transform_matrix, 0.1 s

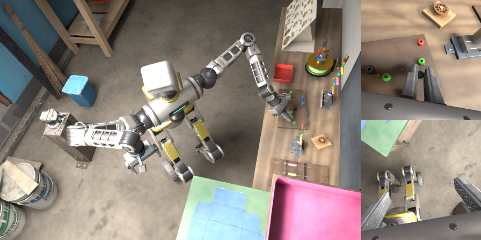R 298 -272 353, 0 0 -100, 0 -100 0, 110. L 399 478 46, 67 23 -71, 33 -94 0, 11. Base. Camera 863 -241 1388, -52 16 -84, 55 82 -19
right matrix: 1.000 0.000 0.000 0.298 0.000 -1.000 0.000 -0.272 0.000 0.000 -1.000 0.353; gripper: 0.110
left matrix: 0.668 0.328 0.668 0.399 0.229 -0.945 0.235 0.478 0.708 -0.003 -0.706 0.046; gripper: 0.011
base: 0.000 0.000 0.000

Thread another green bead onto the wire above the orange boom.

left matrix: 0.661 0.353 0.662 0.409 0.247 -0.936 0.252 0.472 0.708 -0.003 -0.706 0.082; gripper: 0.008
